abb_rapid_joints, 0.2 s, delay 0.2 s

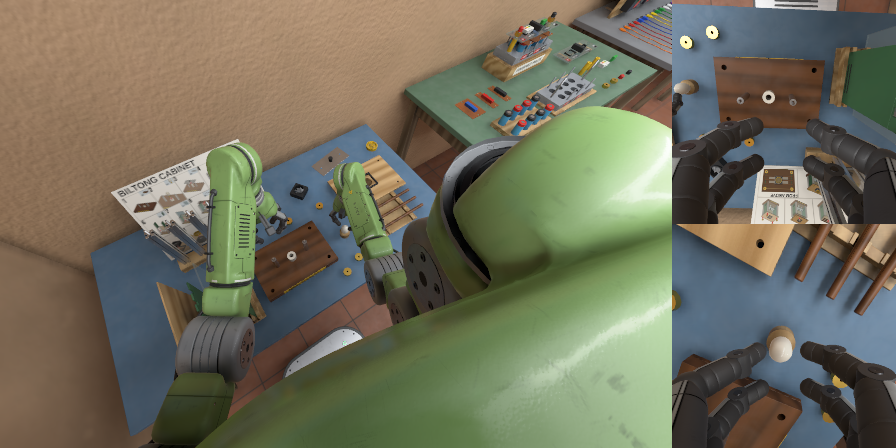R joints 19 -7 31 66 144 110 -83, 446 -325 841, -1 0 -100, -88 -47 1, 28, tips 18 -22 146, 18 22 146, -18 22 146, -18 -22 146. L joints -35 0 58 57 114 154 59, 453 -61 1051, 0 0 -100, 0 100 0, 36, tips 18 26 146, 18 -26 146, -18 -26 146, -18 26 146. Torso joints 847. Base. Camera 87 -38 1675, 39 -26 -88, -56 -83 0
T_ROB_R: MoveAbsJ [19.1,-6.9,31.1,66.2,144.0,110.5,-83.0], vmax, fine, tool0;
T_ROB_R: g_MoveTo 28.1;
T_ROB_R: Set_thumb [18.4,-22.2,146.4];
T_ROB_R: Set_index [18.4,22.0,146.3];
T_ROB_R: Set_middle [-18.4,22.0,146.3];
T_ROB_R: Set_ring [-18.4,-22.0,146.3];
T_ROB_L: MoveAbsJ [-34.9,-0.4,58.2,57.4,114.5,153.9,59.3], vmax, fine, tool0;
T_ROB_L: g_MoveTo 35.8;
T_ROB_L: Set_thumb [18.4,26.1,146.4];
T_ROB_L: Set_index [18.4,-25.6,146.4];
T_ROB_L: Set_middle [-18.4,-25.6,146.4];
T_ROB_L: Set_ring [-18.4,25.6,146.4];
Set_torso [846.9];
Set_base [0.0,0.0,0.0];

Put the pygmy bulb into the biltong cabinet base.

T_ROB_R: MoveAbsJ [18.3,-3.6,25.9,62.4,147.9,102.5,-78.4], vmax, fine, tool0;
T_ROB_R: g_MoveTo 28.3;
T_ROB_R: Set_thumb [18.4,-22.0,146.2];
T_ROB_R: Set_index [18.4,21.5,146.7];
T_ROB_R: Set_middle [-18.4,21.5,146.7];
T_ROB_R: Set_ring [-18.4,-21.5,146.7];
T_ROB_L: g_MoveTo 36.2;
T_ROB_L: Set_thumb [18.4,26.4,146.4];
T_ROB_L: Set_index [18.4,-25.6,146.1];
T_ROB_L: Set_middle [-18.4,-25.6,146.1];
T_ROB_L: Set_ring [-18.4,25.6,146.1];
Set_base [0.0,0.1,0.0];
